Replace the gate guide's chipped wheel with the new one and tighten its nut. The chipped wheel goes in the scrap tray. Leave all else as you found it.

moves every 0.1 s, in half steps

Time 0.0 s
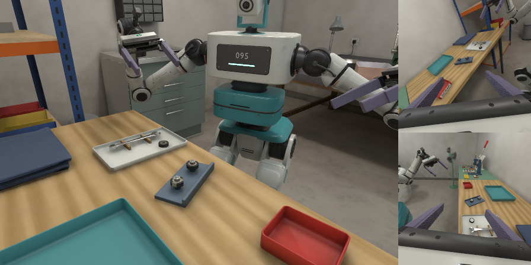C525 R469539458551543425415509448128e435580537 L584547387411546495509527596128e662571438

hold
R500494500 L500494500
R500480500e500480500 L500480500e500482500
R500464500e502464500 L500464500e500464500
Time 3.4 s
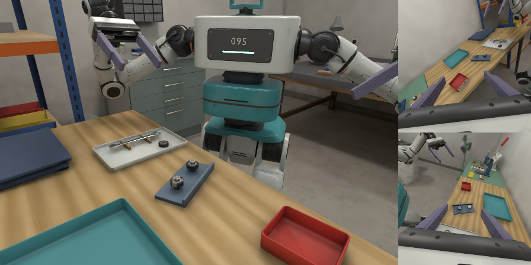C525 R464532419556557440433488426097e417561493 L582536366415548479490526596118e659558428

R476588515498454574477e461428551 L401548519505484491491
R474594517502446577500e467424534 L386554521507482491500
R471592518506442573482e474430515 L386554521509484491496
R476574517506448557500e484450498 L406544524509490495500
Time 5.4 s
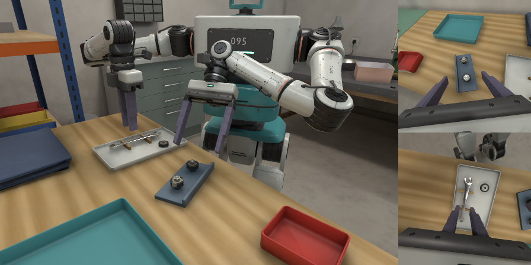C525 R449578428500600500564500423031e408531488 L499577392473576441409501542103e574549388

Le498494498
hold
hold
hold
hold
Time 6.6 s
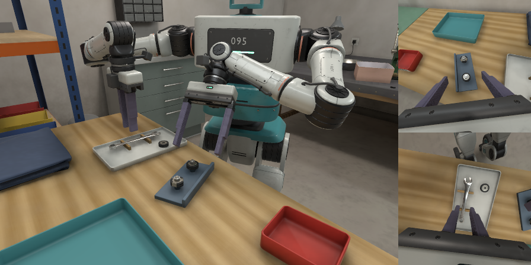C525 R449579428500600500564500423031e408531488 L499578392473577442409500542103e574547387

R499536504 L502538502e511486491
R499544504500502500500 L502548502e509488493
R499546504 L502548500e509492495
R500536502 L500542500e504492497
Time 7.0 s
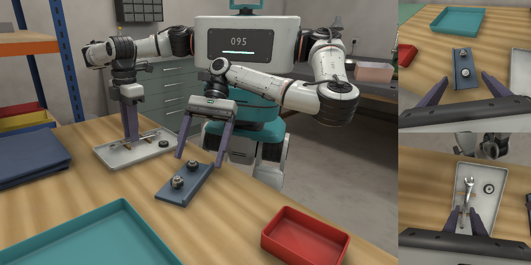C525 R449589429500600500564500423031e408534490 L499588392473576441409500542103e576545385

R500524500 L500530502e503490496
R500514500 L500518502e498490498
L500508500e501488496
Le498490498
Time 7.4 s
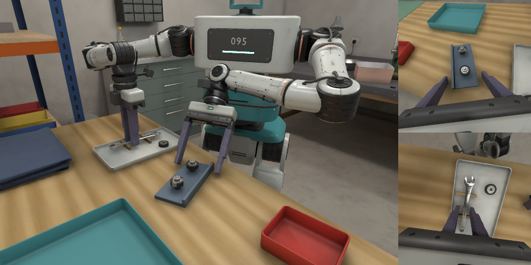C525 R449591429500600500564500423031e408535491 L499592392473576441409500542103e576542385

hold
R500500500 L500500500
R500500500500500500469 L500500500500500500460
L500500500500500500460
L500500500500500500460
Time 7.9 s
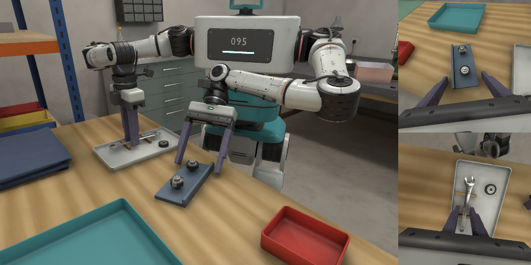C525 R449591429500600500564500423031e408535491 L499592392473576441409500542093e576542385

L500500500500500500467
hold
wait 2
R500498500
R500492500
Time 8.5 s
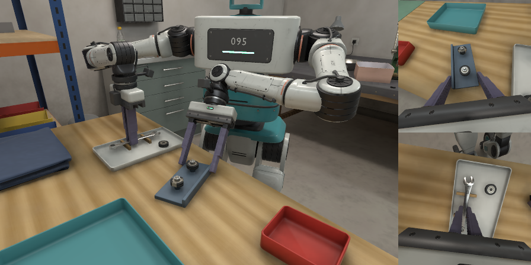C525 R449591429500600500564500423012e408535491 L499592392473576441409500542078e576542385

R500478500
R500464500
R500456500
R502456500
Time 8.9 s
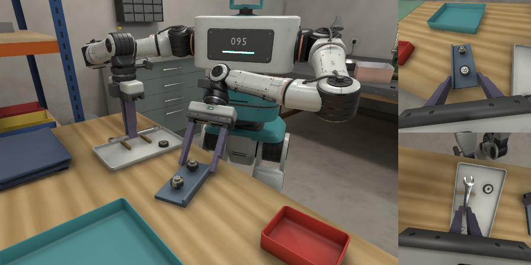C525 R449584429500600500564500423012e408533490 L499592392473576441409500542078e576542385

R500468500
R500484498
R500494500
hold
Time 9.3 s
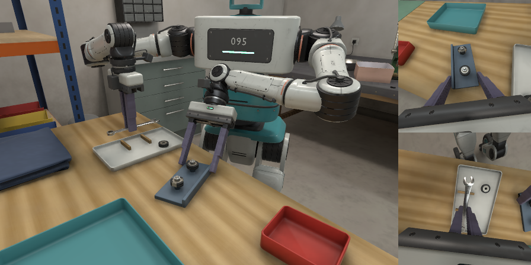C525 R449580429500600500564500423012e408532489 L499592392473576441409500542078e576542385

hold
hold
R501498496500504500500
R504494488500510498500
R510484469500530498500e507488463
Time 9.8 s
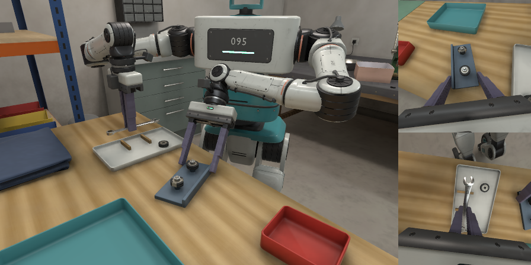C525 R449579428500600500561500421012e408532488 L499592392473576441409500542078e576542385

R517474446500554500500e510466441
R522472422500576502500e516460423
R526478409500592500500e526460415
R529496401500598500500e534470412
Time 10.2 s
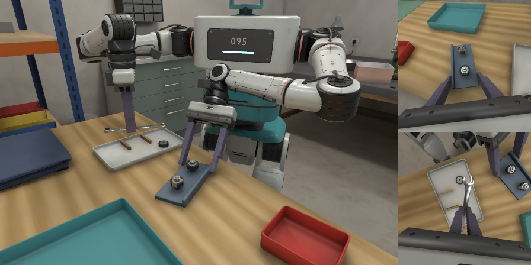C525 R454574413500600501512501401012e412525472 L499592392473576441409500542078e576542385

R529514401498598500500
R528536409498590502500
R527548421498578502500
R524546443498554500500
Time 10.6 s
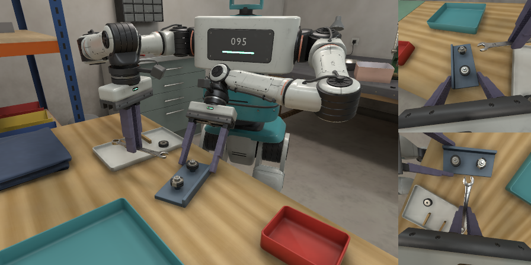C525 R460580393500600501448501415012e421525455 L499592392473576441409500542078e576542385

R521534466496530499500
R519522482
R517510490
R511502495500500500500
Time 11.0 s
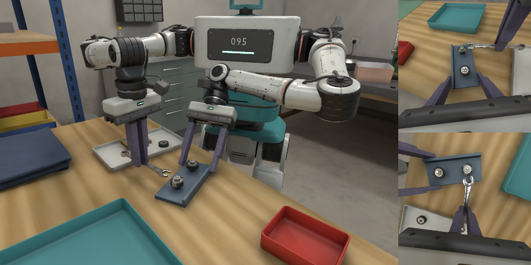C525 R464585388500600500437500423012e425527451 L499592392473576441409500542078e576542385

R504500499
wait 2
R502500500
R504500499
R506500499
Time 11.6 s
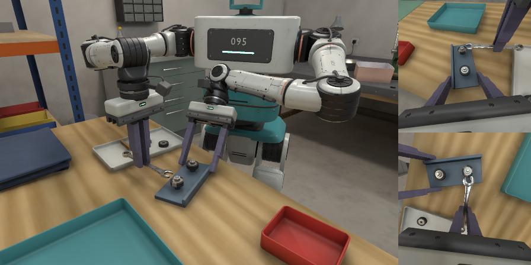C525 R465586388500600500437500423012e425527451 L499592392473576441409500542078e576542385

R508502497
R508502497
R509502495
R511502493
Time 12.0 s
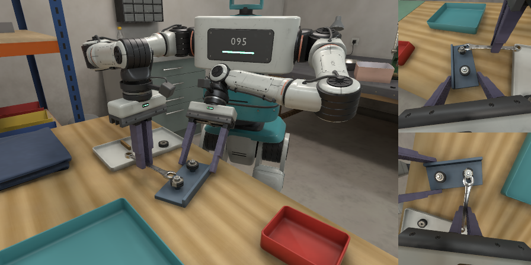C525 R467586387500600500437500423012e426527449 L499592392473576441409500542078e576542385

R511502493
R511502495
R511500495
R511500495
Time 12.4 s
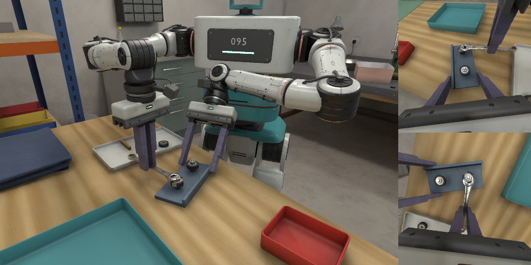C525 R469586386500600500436500423012e428528448 L499592392473576441409500542078e576542385

R509498495
R506498497
R504498499
hold
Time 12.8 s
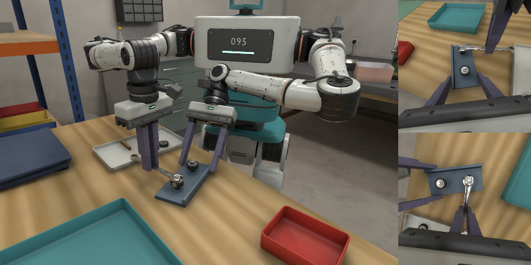C525 R471586385500600500436500423012e429528447 L499592392473576441409500542078e576542385

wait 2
R500500498500496498500
R497500492500488498500
R494500487500480500500
R490500481498472500500
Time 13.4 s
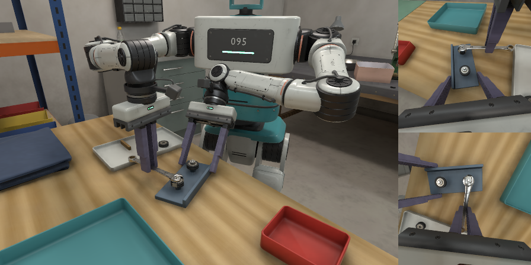C525 R470586384501600501442501419012e429528446 L499592392473576441409500541078e576542385

R487498478498464502500
R487498476497462504500
R489498474497462504500
R491500475498462502500
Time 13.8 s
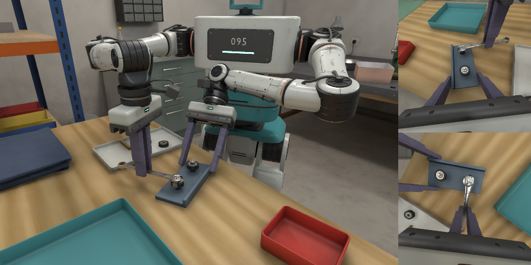C525 R468586378500600501465501407012e432527444 L499592392473576441409500541078e576542385

R493500475498462502500
R495500475498464500500
R497500475498464500500
R499500478498468500500
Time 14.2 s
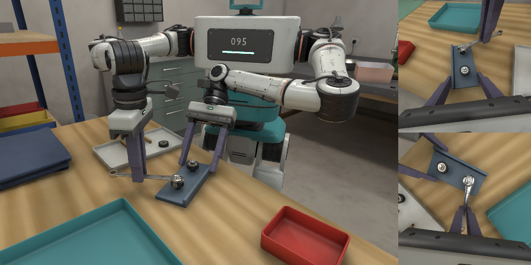C525 R466586373500600500490500400012e435526441 L499592392473576441409500541078e576542385

R500500484498476500500
R499500490500486500500
R501500496500492500500
hold
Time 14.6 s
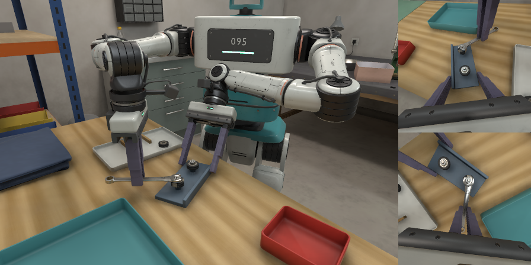C525 R466586370500600499503499400012e437525439 L499592392473576441409500541078e576542385

hold
R498500502
R496498501 L500500500500502500524
R486494498
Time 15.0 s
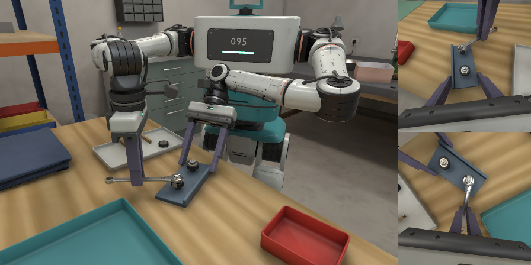C525 R466586370500600499503499400012e437526440 L499592392473576441409500541078e576542385

R476488495
R470482500500498500500
R468474512500494500500
R472460541500486500500
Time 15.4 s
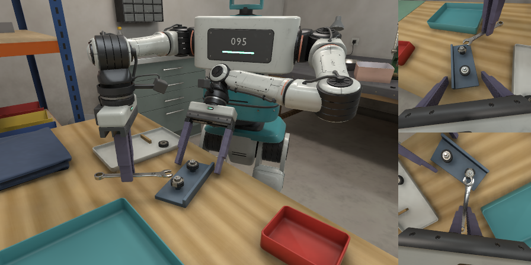C525 R460583371500600499505499400012e434524441 L499592392473576441409500542102e576542385

R478446572500476500500
R479444598502470500500 L500496502e498494500
R481450614502466500500 L500492502e494480497
R481470625502462500500 L500480500e493460493
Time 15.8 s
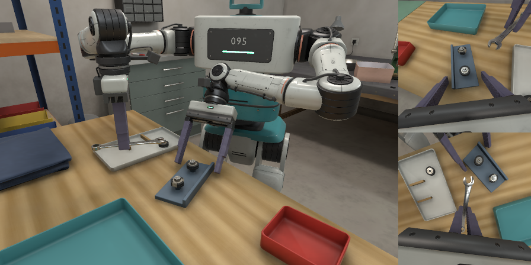C525 R455571390499600498526499403012e421520456 L499591392473576441409500542102e576540384

R481492627502460498500 L500464500e493446491
R479518624504460499500 L500452500500502498500e493438493
R480538620504462501500 L498448498501506494493e495432495
R484548605504468501500 L495454491499524480500e501432496
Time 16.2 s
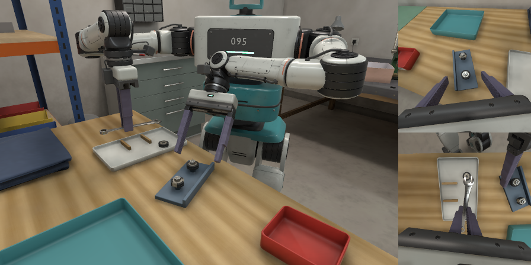C525 R451574416499600499553499415012e410523478 L499582392473577442410501544102e575527383

R489546583502474498500 L492462485497544463483e508440497
R493530552502484498500 L491472479497564449500e514446498
R497514524502494500500 L487480476498578441486
L487486474498586441500
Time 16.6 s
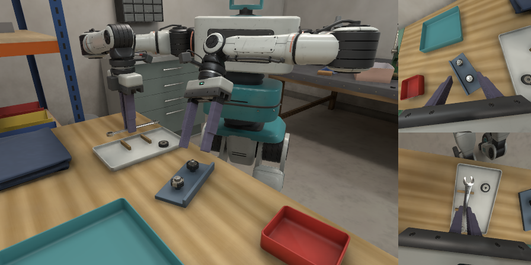C525 R449581429500600499563500423012e407525490 L497575388478584451443529577075e577515382

R500502502 L488488472499590443490
L488494472501594448500
L485498474502596452489
L487500474504598456500
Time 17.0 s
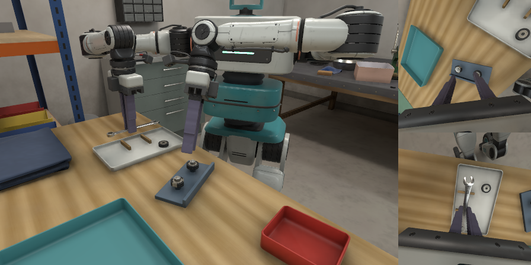C525 R449581429500600500563500423012e407525490 L494574382485593466519536591054e576509383

L487500474507600461490
L487504474509602465500
L487508476510602467490
L487512474512602471500
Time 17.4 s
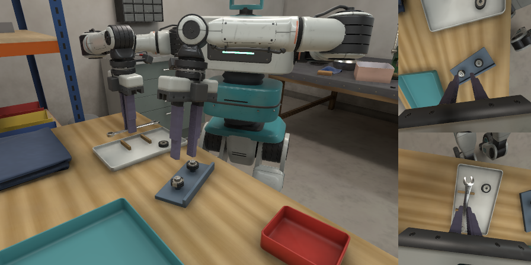C525 R449581429500600500563500423012e407525490 L492574376492598483583516553034e572510384

L487516476513602478492
L489516476514596484500
L490514481514582488500
L494510487507554493500
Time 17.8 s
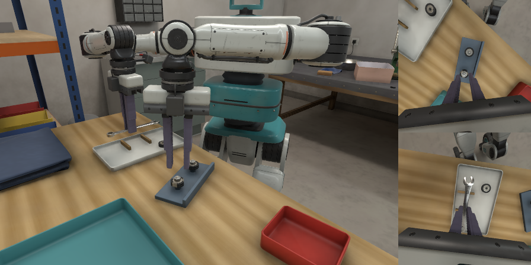C525 R449581429500600500563500423012e407525490 L489578372499600498599501487026e564514387

L497504494503528496500
hold
L498500498500502500500
hold
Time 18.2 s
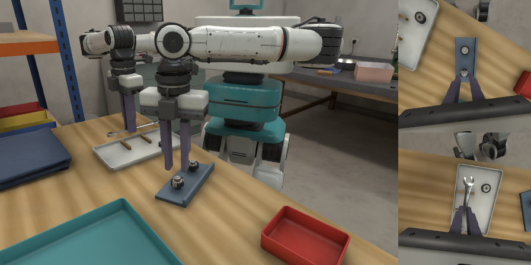C525 R449581429500600500563500423012e407525490 L489578371500600500597500475026e562515388

L500502500
hold
hold
R500502500 L500502500
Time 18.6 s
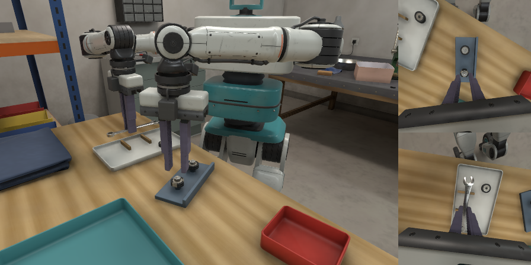C525 R449581429500600500563500423012e407525490 L489578371500600500597500475026e562515388

R500506500 L500506502
R500518500 L502518502
R500530500 L502528502
R502536502500500498500 L500530502
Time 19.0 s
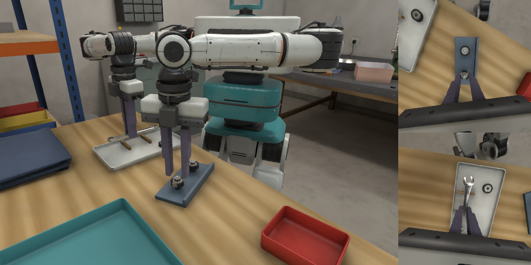C525 R449586429500600500563500423012e407526491 L489583371500600500597500475026e562517388

R500534502 L500524502
R500524500 L500516502
R500516500
hold
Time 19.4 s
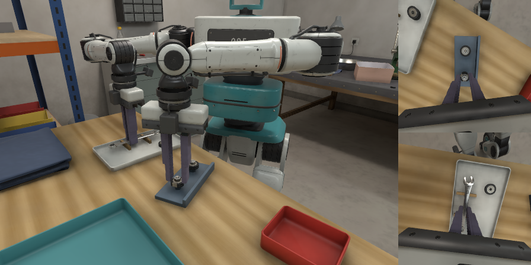C525 R449591429500600500563500423012e407528492 L489586371500600500597500475026e562519387

R500502500 L500500500
hold
L500500500500500500484
hold
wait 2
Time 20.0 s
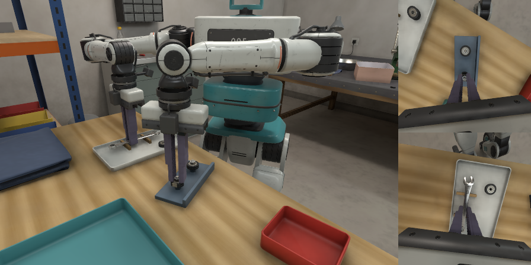C525 R449591429500600500563500423012e407528492 L489586371500600500597500475013e562519387

hold
hold
R500500500500500500518 L500500500500454500497
L500500500500406500497
L500500500500390500497
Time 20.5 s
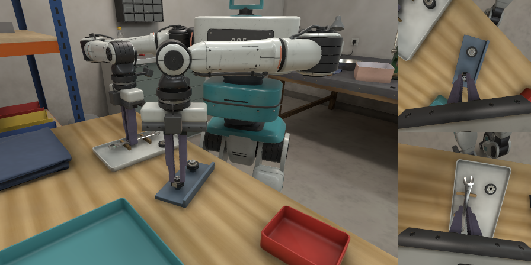C525 R449591429500600500563500423012e407528492 L489586371500600500600500509012e562518387

L500500500500390502497
L500500500500388502497
L502500500502388500505
L502500500502390500500
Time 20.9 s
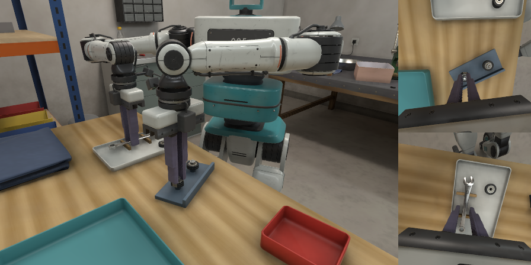C525 R449591429500600500563500423030e407528492 L488586371500600500561500580012e562518387

L502500500500390500500
R500498500 L502500500500388500500
R500494500 L502500500500388500500
R500482500 L502500500500388500500
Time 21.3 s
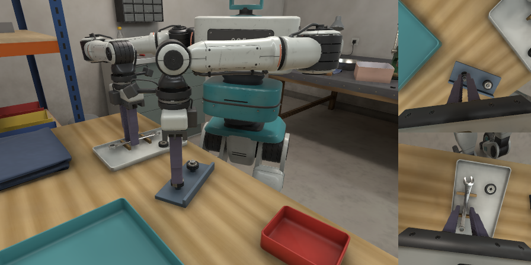C525 R449591429500600500563500423030e407528492 L488586371500600499482501598012e562518388

R502470500 L502500500502390500500
R504460497498506498500 L502500502502390502500
R510454489495516495503 L502500502500388500500
R522452471485538488500 L502500502500388500500
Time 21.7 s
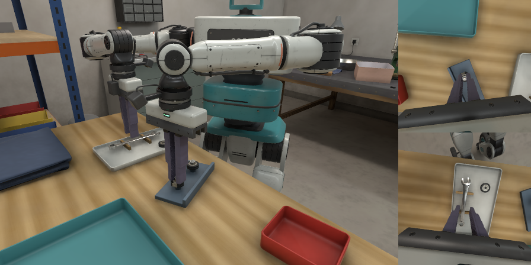C525 R450582428502600498559497419030e407526491 L488586371500600499415500553012e562517387

R535454452479560477506e499486510 L502500502502390500500
R544460439474578466500 L502500502502390500500
R549468432476586456503 L502500502502388500500
R552482430479588449500 L500500502500388500500
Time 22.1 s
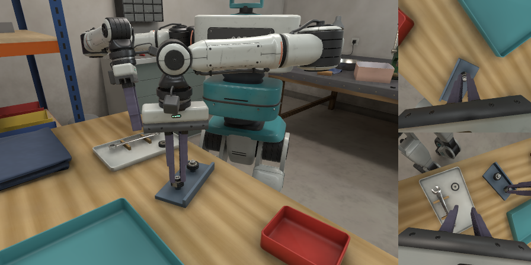C525 R459574416518595476506474404039e407525494 L489586371500600500404500472012e562516387

R550492428483586443503 L500500502500390500500
R550504430486582436500 L500500502502390500500
R547514432489576432500 L500500502502396500510
R542520441494564437500 L500500502500434500508
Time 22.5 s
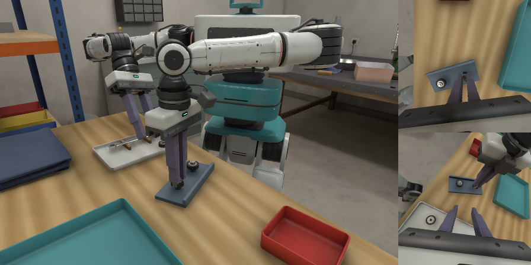C525 R470574400536579450438480424042e407529498 L489585371500600500454500411012e562515388

R535522452497548445500
R522516471497530463500e501512506
R510510487498514482500
hold
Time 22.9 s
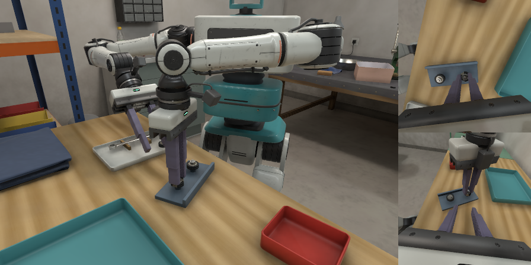C525 R475577394543567440418500442042e407533499 L489586372500600500463500407020e562515388

hold
hold
L500500500500508502500
L500500500500548500500
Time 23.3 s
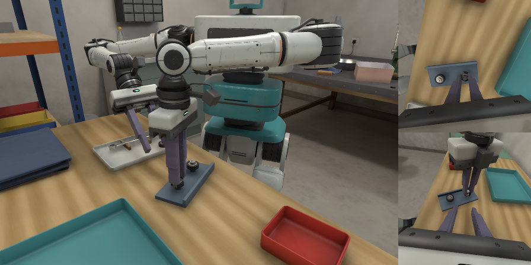C525 R475577393543567439418500442042e407533499 L489585372500600499461499408020e562515388

L500500500500592500500
L500500500500612500500
L500500498500616500500
L500500498498616500500
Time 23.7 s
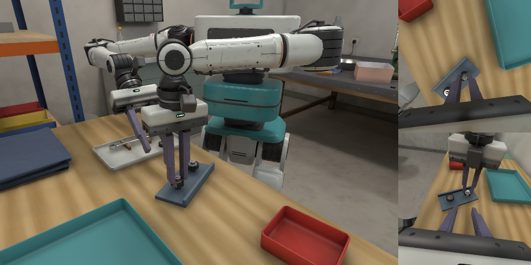C525 R475577393543567439418500442042e407533499 L489585371500600500408500461020e562516387

L500500500498616500500
L500500500500616498500
L500500500500616498500
L500502500500616500500
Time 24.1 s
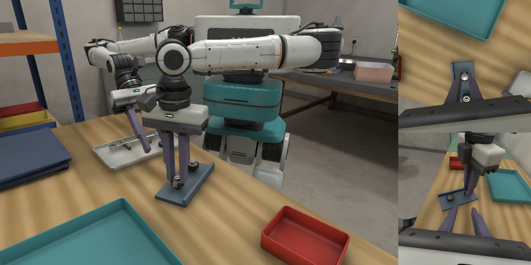C525 R475577393543567439418500442042e407533499 L489585371500600500411500545020e562517388

L500502500500616500500
L500500500500616500500
L500498500500616500500
L500500500500616500500
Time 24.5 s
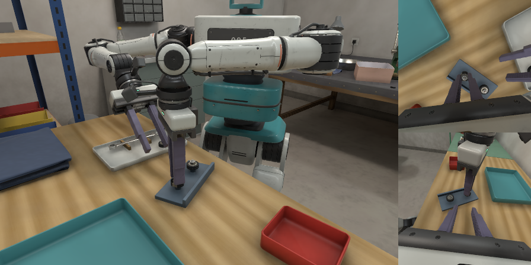C525 R475577393543567439418500442042e407533499 L489585371500600500477500597020e562518387

L500500500500616500500
L500500500500618500500
L500500500500618500500
L500500500498616500500
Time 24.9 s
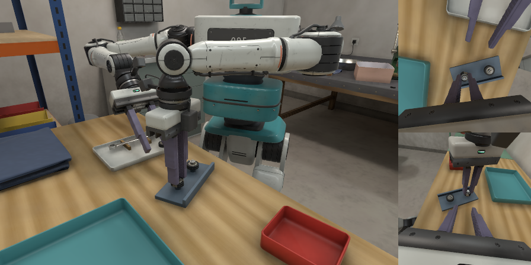C525 R475577393543567439418500442042e407533499 L489585371500600500560500580020e562518387

L500500500498616500500
L500500500500616500500
L500500500500616498500
L500500500500616498500
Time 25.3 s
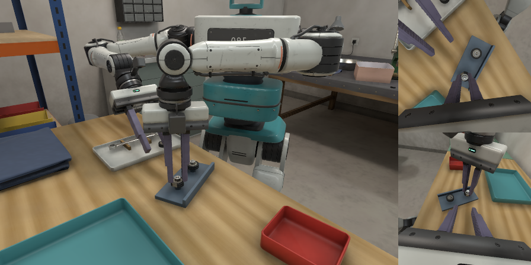C525 R475577393543567439418500442042e407533499 L489585371500600500600500506020e562519387

L500500500500616500500
L500500500500616500500
L500500500498608500489
L500500500498568500500
